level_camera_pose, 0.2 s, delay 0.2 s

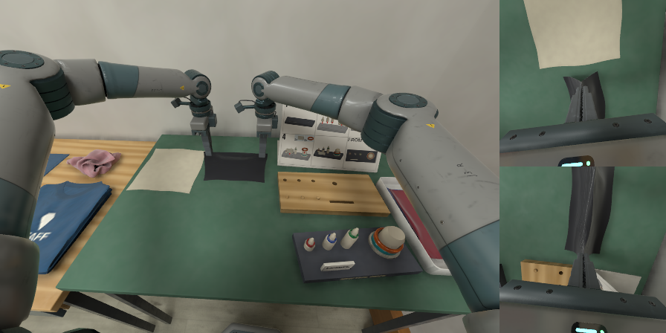R 49 465 569, 0 100 0, 6 0 100, 2. L -160 464 579, 0 100 1, 6 -1 100, 2. Base. Head 7 43. Camera 568, 0 68 73, 100 0 0
R512616392500600500506500600002 L460616395500600501506499600002 B500500500 E500500

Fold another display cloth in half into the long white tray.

R512600392500600500506500600003 L460600395499600501506499600003
